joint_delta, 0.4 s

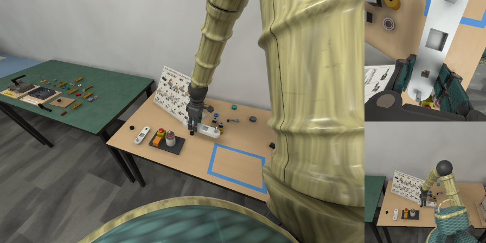R joints 146 0 -1 123 1 -22 131, 615 -234 145, 1 -1 -100, -73 68 -1, 48. Torso joints 647. Base. Head -16 45. Camera 128 -22 698, 68 -19 -71, -27 -96 0

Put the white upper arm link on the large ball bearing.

R523449578481517460537490 B500500500 E501500
